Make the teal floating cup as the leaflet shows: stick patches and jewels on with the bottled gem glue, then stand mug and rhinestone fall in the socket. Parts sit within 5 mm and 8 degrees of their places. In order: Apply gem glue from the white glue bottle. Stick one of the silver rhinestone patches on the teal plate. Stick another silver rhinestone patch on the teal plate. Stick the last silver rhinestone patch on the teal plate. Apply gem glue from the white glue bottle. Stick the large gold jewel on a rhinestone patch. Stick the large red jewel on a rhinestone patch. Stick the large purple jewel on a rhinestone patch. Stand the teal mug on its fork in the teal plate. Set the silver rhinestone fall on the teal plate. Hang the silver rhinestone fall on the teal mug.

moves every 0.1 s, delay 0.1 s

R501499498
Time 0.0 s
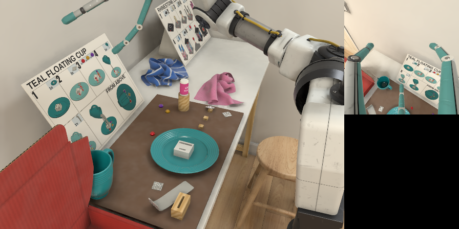C534 R453554426415552500517529594175t500404700i583548700m417548700e531569495

B500495500
B501482500
B502466500
B502454500
B502451500
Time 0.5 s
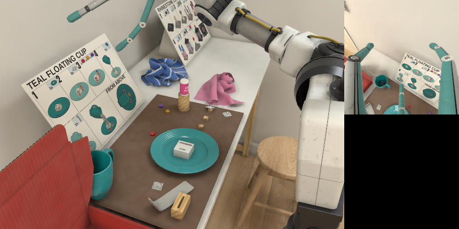C534 R456554432415553500517528595175t500404700i583548700m417548700e534570502

B502458500
R500499498 B502473500
B501491500
hold
hold
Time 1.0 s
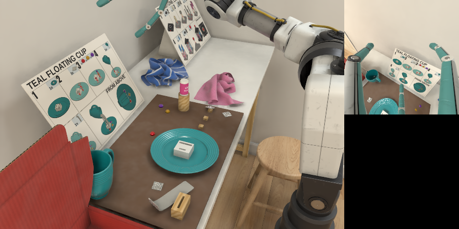C534 R464554452415552499517530594175t500404700i583548700m417548700e540569518

hold
hold
hold
hold
hold
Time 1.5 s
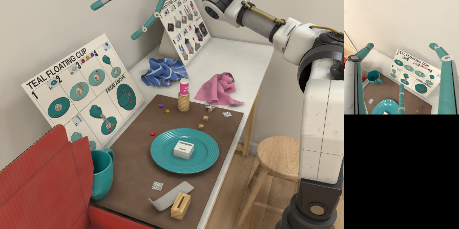C534 R463554449415552500517529594175t500404700i583548700m417548700e540569517

hold
hold
R508506507504499497500t500503500i497499500m503499500e515495512 B500500500
R517514518509497493500t500509500i492496500m508496500e531485522
R527526530514495488500t500512500i490494500m510494500e542486531
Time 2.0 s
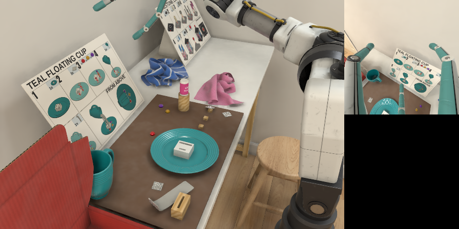C534 R464556450416554500517526595174t500406700i581547700m419547700e541569518

R533536537518494484500t500511500i491494500m509494500e546488532
R534544540520493482500t500511500i491494500m509494500e545495530
R535548541522493481500t500511500i491495500m509495500e545493526
R535551540522492480500t500511500i490495500m509495500e543497524
R535552539522492480500t500511500i490495500m510495500e541496520
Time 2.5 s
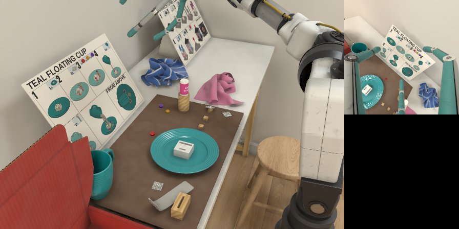C534 R477572466428569510511498599135t500427700i564537700m436537700e558564530

R534554538522493480500t500511500i490494500m510495500e538497518
R534555538522493480500t500511500i491494500m510494500e534500516
R534555537522493480500t500511500i490494500m510494500e532499512
R533556537522493480500t500511500i490494500m510494500e527503511
R533557536522493480500t500511500i490494500m510494500e525501509
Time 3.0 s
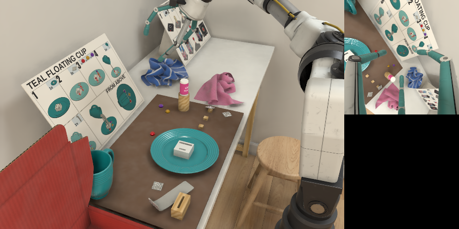C534 R492596483447581526496467594098t500445700i548528700m452528700e572562536

R532558535522493480500t500512500i490494500m510494500e521502508
R531559534522492481500t500512500i490494500m510494500e518499505
R531560533522493481500t500512500i489494500m510494500e512501504
R527557528520493483500t500504499i494497499m505497499e504506503
R522554523517495485500t500519496i477487494m523486494
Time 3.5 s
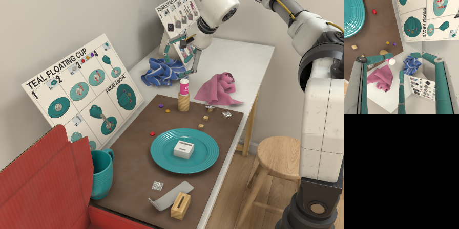C534 R506620499465581547475444579060t500465700i532518700m468519700e580562539

R514546515511496490500t500502500i497498500m503498500e497504500
R509540507506498494500t500512498i487492497m513492497e496503501
R504534502t500493502i509505503m492505503
R502529499
R501520499
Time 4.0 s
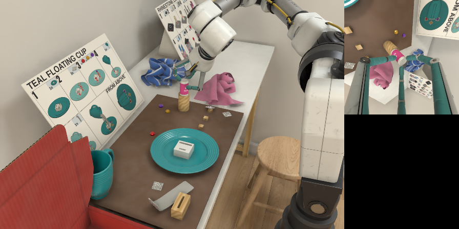C534 R511637505472578556465438570040t500472699i523513698m477513699e577564539

Rm497502500
hold
hold
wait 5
R501498497
hold
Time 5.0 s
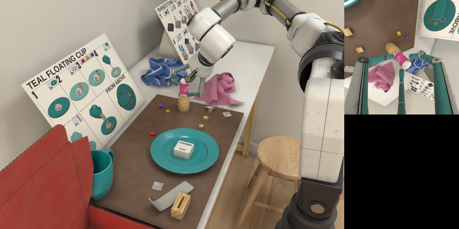C534 R511642505472579555465438570051t500468700i528516700m472516699e576566539

hold
R500498498
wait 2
Rt500506500i495497500m505497500
Rt500511500i490494500m509495500
Rt500512500i489494500m510494500
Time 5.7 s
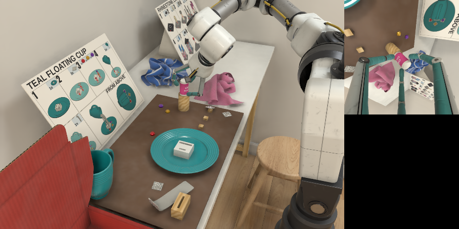C534 R511641505472579555465438570049t500470700i527515700m473516699e576566539

Rt500512500i489494500m510494500
Rt500501499i497499499m502499499
Rt500502498i492496496m507497497
Rt500502498i491496496m509496497
Rt500503499i491496497
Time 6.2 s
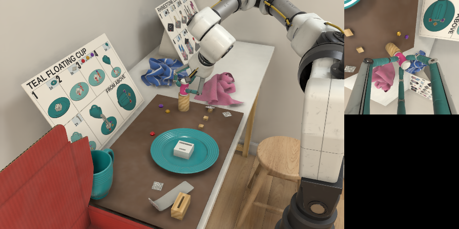C534 R511641505472578555465438570028t500483698i519509699m479510699e576566539

hold
hold
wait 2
R500486499498500499500
R500473500496500498500
R500456500493500496500
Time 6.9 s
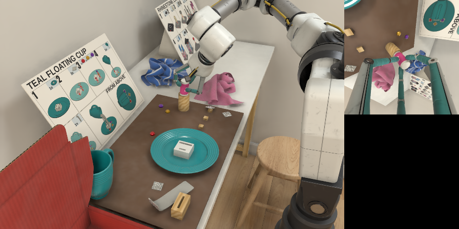C534 R511640505473579555464439571027t500484698i519508699m480509699e576566539

R500447498490500495500m508498498
R502448486
R505455470495500498500i491498498e497469489
R508470448e476460479
R511484432m509499498e461451466
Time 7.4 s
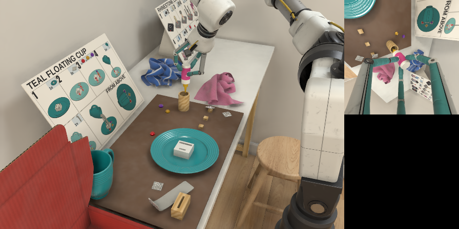C534 R512622500476585546462448576027t500484698i519508699m480509699e581559538

R513498422500500499500e448455457
R515506419e441462450
R516511418e437472446
R516514419e435481439
R515518420e436487433
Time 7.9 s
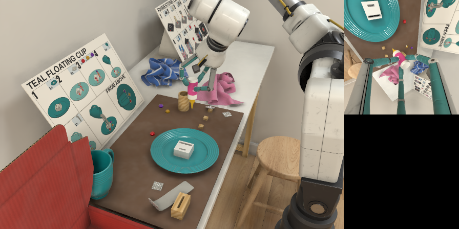C534 R517622469477585547462448576027t500484698i519509699m480509699e560541520

R515522422e439493429
R513526432e448499434
R511529446e457508445
R507531466i490499498e469513464
R504529482
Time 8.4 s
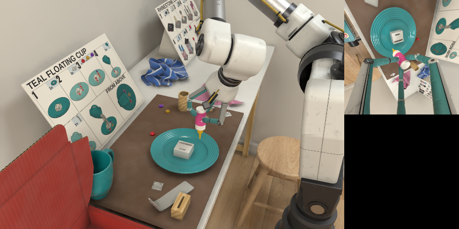C534 R521632442477585547462448576027t500484698i519509699m480509699e535537492

R502521493i490499497
Ri490498497
hold
hold
hold
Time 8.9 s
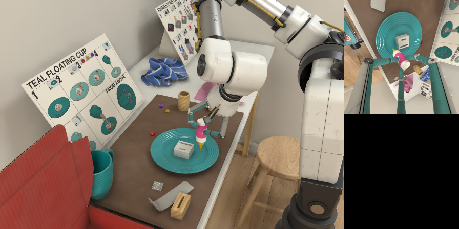C534 R522639439477586546462448577027t500484698i519509699m480509699e530541486

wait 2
R500502499503500501500
R499506499505500501500
R499508498505500501500
R499509498m509499497
hold
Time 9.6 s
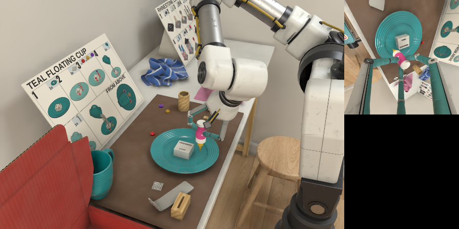C534 R522641439476584550462445574027t500484698i519509699m480509699e528541483

hold
R501496499
R500491501
R497489511
R492491523
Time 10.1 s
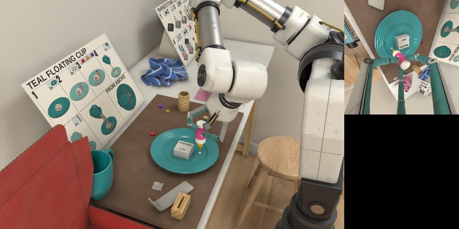C534 R521640440476583550462445574027t500484698i519509699m480509699e527542482

R483496530501500500500t501500500
R476500529
R479505519
R488509509m509499498
R495508502
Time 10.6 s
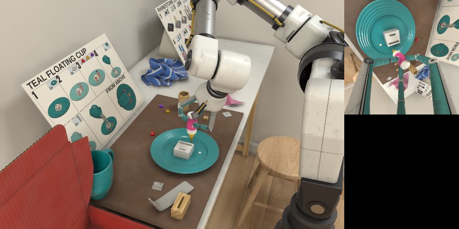C534 R515640450477583550462444574027t500484698i519509699m480509699e533542493

R499504499
R500496499i490498497
R498491499
R487489501e507494506
R474491502e505498506
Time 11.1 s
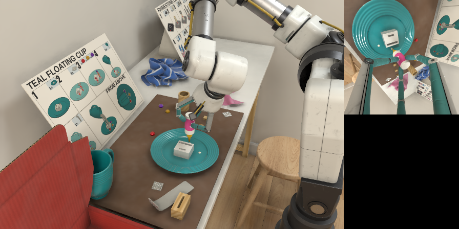C534 R513640451476583551462444574027t500484698i519509699m480509699e532543494

R465495496e499500498
R464500489e492505492
R474506487
R485509491
R495508495
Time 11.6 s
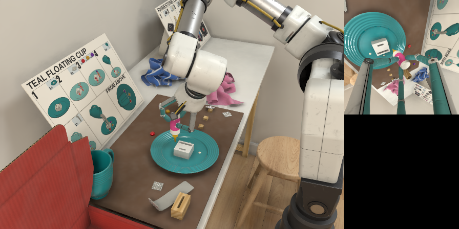C534 R501640449477583551462444574027t500484698i519509699m480509699e531543492

R499503498
R501496499
R501489500
R502479506
R503470514
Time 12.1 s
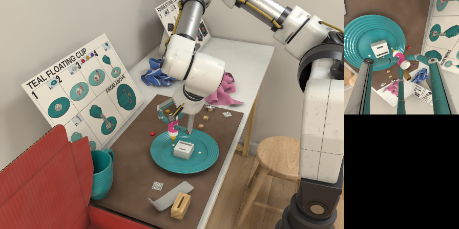C534 R501640448476583551462444574027t500484698i519509699m480509699e530544491

R506465532
R509464549
R512467563e558491560
R514470570e566496562
R514475573m509500498e571502561
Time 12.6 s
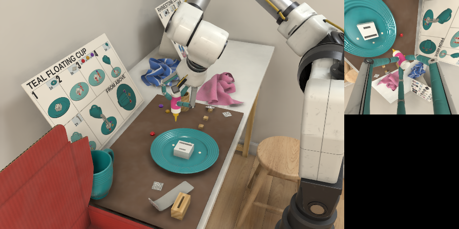C534 R503627465476583550462444574027t500484698i519509699m480509699e544539506

R514478574e573509557
R514483575e575516553
R514489573m509499498e572523547
R512502562e559525537
R509516546t500501500i492497498m508497498
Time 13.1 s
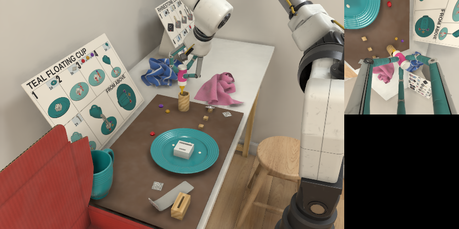C534 R509620495476583550462445574027t500484698i519509699m480510699e574542528

R506528527
R503535512
R501536503m509499498
R501533499
R501522498i491499497
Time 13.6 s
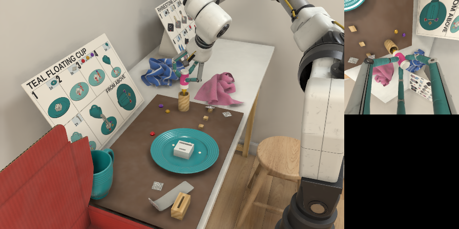C534 R511632505476583551462444574027t500484698i519508699m480509699e582551535

Rm508498498
hold
Ri491498498
hold
Rm509499498
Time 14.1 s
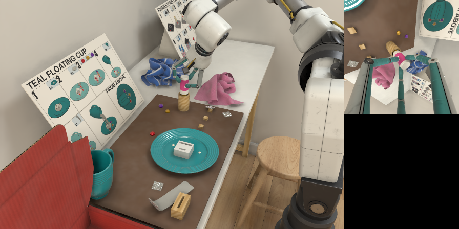C534 R511637505476583551462444574027t500484698i519508699m479509699e580554536

hold
hold
R500499499499500500500
hold
R500499500498500500500
R500500500498501500500
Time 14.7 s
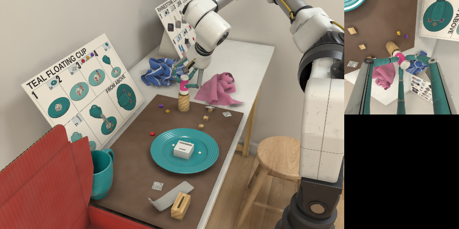C534 R511637505476583550462445574027t500484698i519508699m480509699e581554536

R500502499498501500500
R500503499
R500504498i491499498
R501505499
R501505499
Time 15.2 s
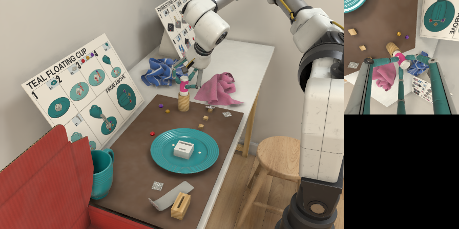C534 R511638505477584548462446576027t500484698i519508699m480509699e581555537

R501505499
R500504498t500501499m509499498
hold
Rt500501500i495499499m504500499
Rt500500501i499500500m500499500
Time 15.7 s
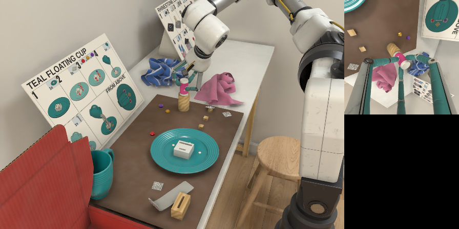C534 R511640505477584548463446576027t500484697i519509699m480509699e581556537

Rt500499501i501500500m499500500
Rt500498500i501501500m499501500
Rt500497500i502501500m499502500
Rt500497500i502502500m498502500
Rt500491501i505504500m495504500
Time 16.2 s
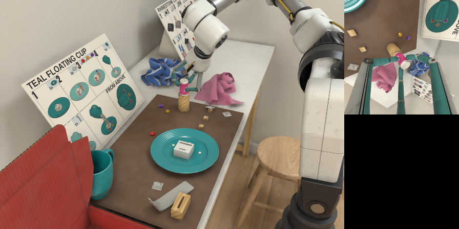C534 R511641505477584548463446576031t500482698i521510699m478510699e580556537

Rt500491501i504504500m497503500
Rt500493501m499502500
Rt500497500
Ri500501500
Rt500499500m500501500
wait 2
R501484499e509493500
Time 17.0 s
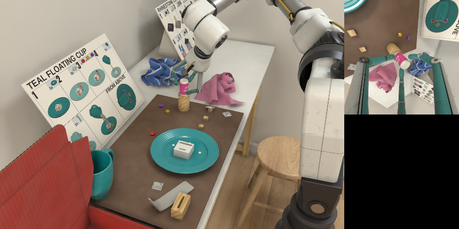C534 R511641505477584548463446576046t500471699i525515700m474515699e580556537

R504470498499499499500t500503500i497499500m502499500e516489500
R518465497495498497500i497498499e533493505
R535473494489498494500t500507498i491495497m508495498e549504512
R554493493484497491500t500501500i500499500m500500501
R565512492480496488500t500503500i496498500m504498500
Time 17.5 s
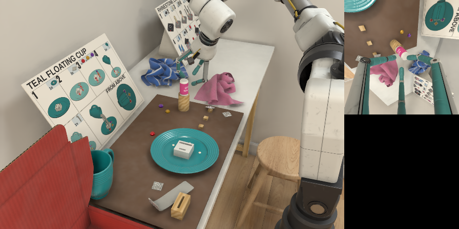C534 R517632504479588542459453578034t500476698i519511698m479512698e588553538

R569529491477495487500t500498501i503502502m498501501
R567540491476494486500
R559549492477495487500
R548554493479495488500
R532551495484497491500
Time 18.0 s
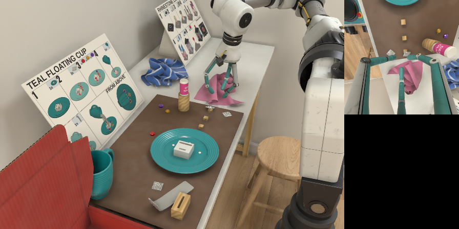C534 R544646499493599512448487584038t500475699i522513700m478513699e617572544

R518542496490498494500
R508527497
hold
hold
hold
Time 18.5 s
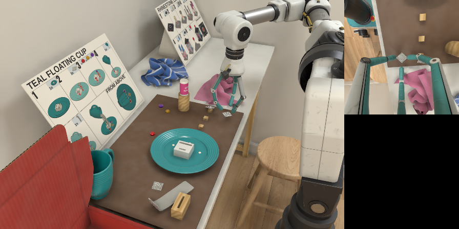C534 R551660498500600500445500584038t500475699i522513700m478513699e626581543

hold
hold
R500499499
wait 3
R500505499
R500511500500499500500
R500514500
R500512500
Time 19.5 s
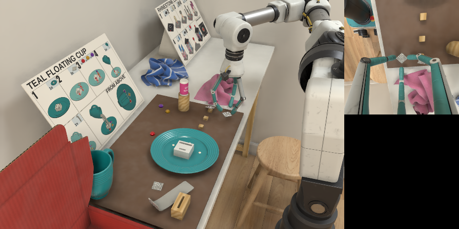C534 R551661498500600500445500584038t500475699i522513700m478513699e626581544

R500507499
R500503499
hold
hold
Rt500505500i496497500m505497500
Rt500510500m509495500
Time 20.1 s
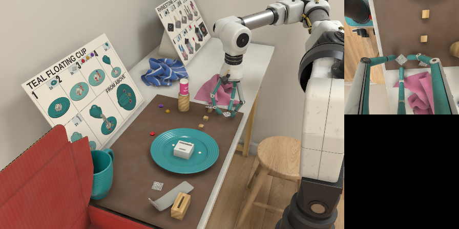C534 R550665498500600500445500583038t500475699i522512700m478513699e626582544

Rt500505500i495498500m504498500
Rt500505500i495498500m504498500
Rt500502499i496498499m503498499
Rt500506498i492495497m509495497
Rt500506498i491495497
Rt500505499m509496498
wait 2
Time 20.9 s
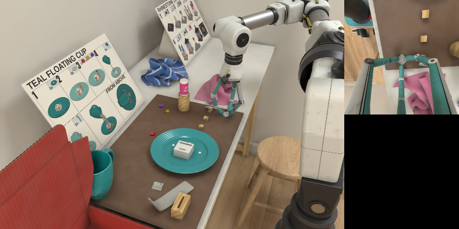C534 R550665498500600500445500583022t500485698i517509699m485508699e626582544

hold
R500497499e503497500
R500494498
R498486496
R495478492
R485473479501499500500
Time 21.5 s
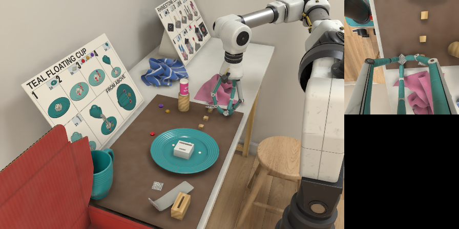C534 R550663498500600500445500583022t500485699i517509699m485508700e625581544

R473472466501498500500
R461475452500497500500e427464500
R454479443e413463493
R451483438500498500500e407463485
R451488436500498500500e409469479
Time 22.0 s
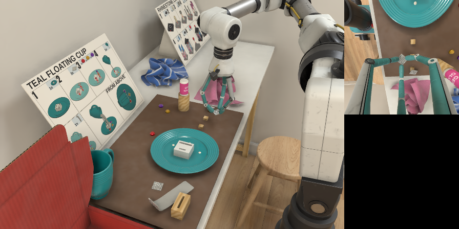C534 R537653483500600501443500582022t500485699i517509699m485508700e603569544

R450493435499497500500e411475470
R451499437499497501500
R457507444
R465515454499498501500
R478522470
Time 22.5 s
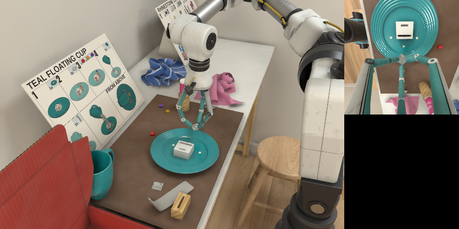C534 R517652459501600501440500580022t500485699i517509699m485508700e566559532

R489524484
R497518494
hold
hold
hold
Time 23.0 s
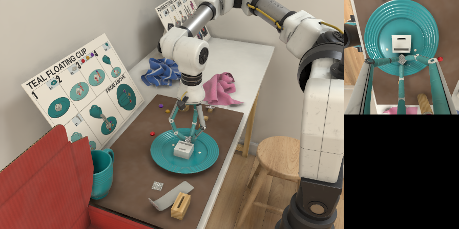C534 R513659454500600500439500579022t500485699i517509699m485508700e555562528

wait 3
R501503498500502500500t500503499i493497498m507496497
R502506498501504500500i494498498m506497497
R502508498501505500500t500502499m505497498
R501507498t500502500i495498499m505498499
Rt500501500i495499499m504498499
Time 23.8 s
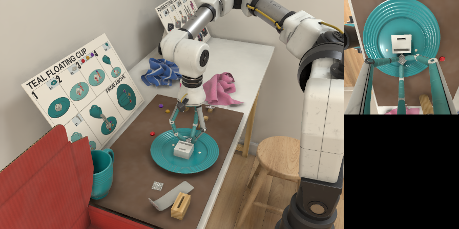C534 R514661453500600500442500581022t500485698i517509699m485508699e554563527

Ri496499499
R500498499t500499500i497500499m502499499
R500495499t500496500i500501500m499502500e504496502
Rt500493500i502502500m496503500
Rt500494501i503502501
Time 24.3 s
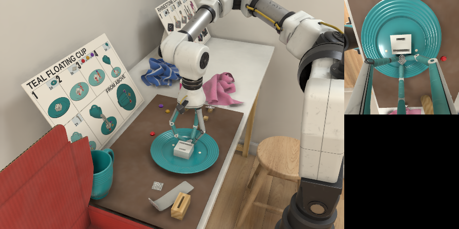C534 R513662453500600500443500582023t500483699i517509699m485508699e554563527

hold
hold
R500487496500502500500
R498475492500506500500t500498500i502502500m498501500
R491464481500516500500t500497500i503502500m497502500
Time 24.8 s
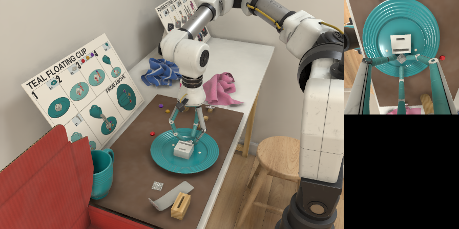C534 R513660453500600500444500583032t500477700i520511700m481511699e554562527

R484461468500525500500e482476477
R476465454500533500500e469474464
R471472444500538500500e461476454
R468482438500540500500e457480447
R466491435500540500500e456486442
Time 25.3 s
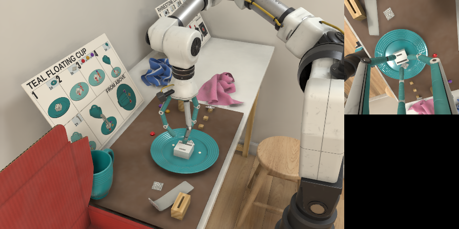C534 R505647439500600500479500598039t500474700i522513700m478513699e546553517

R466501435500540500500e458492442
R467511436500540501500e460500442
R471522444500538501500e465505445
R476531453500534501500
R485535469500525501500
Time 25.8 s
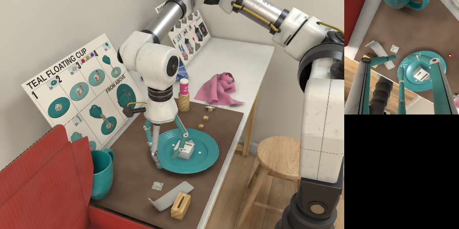C534 R492650414501600501533499594039t500474700i522513700m478513699e528549492

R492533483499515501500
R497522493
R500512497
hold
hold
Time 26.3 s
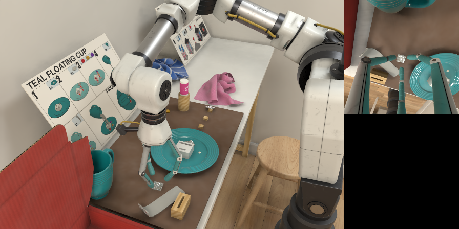C534 R488660409501600500550500587039t500474700i522513700m478513699e522554484

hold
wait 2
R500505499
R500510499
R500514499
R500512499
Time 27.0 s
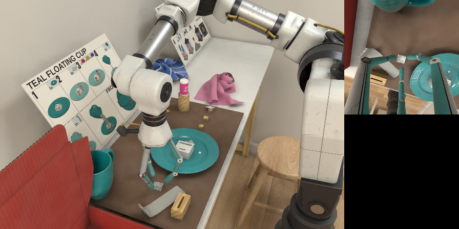C534 R489661408500600500549500587039t500474700i522513700m478513699e522555484

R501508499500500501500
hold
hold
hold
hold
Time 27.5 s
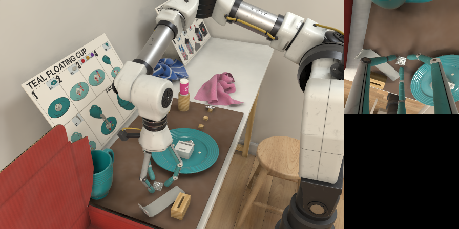C534 R489665408500600500549500587039t500474700i523513700m478513699e521557483

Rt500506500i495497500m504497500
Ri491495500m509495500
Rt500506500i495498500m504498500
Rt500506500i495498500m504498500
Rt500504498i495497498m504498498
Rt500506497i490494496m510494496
